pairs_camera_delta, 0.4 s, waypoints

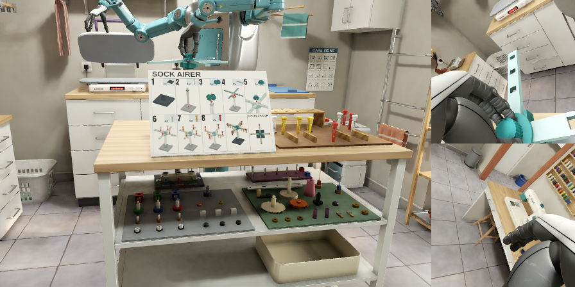R -655 -633 1824, -2 96 27, -59 21 -78, 96, tips 15 -12 123, 21 106 124, 4 106 125. L -112 -388 1423, -2 96 28, 78 19 -59, 24, tips 16 -26 124, 24 -63 125, 6 -66 125. Base. Camera 1208, 2 -96 -27

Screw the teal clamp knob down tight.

R: position x=-1 y=+0 z=+0 | L: position x=-1 y=+0 z=+1 rotation rx=-1.4 ry=+49.8 rz=+14.4 grip=-15 thumb thumb_x=+0 thumb_y=-11 thumb_z=-3 index index_x=+0 index_y=+4 index_z=-1 middle middle_x=+0 middle_y=+8 middle_z=-3 | base forward=+0 left=+0 turn_left=+0.0
